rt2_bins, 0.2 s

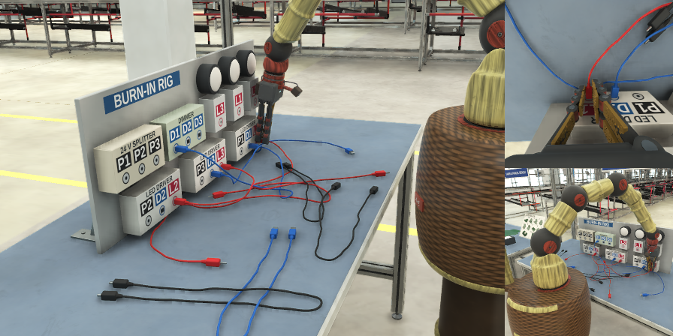R 540 -501 50, 18 -7 -98, 38 92 0, 14. Camera 572 1161 558, 0 -94 -35, -100 1 -4

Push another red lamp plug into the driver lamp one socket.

0 126 128 129 128 128 128 255
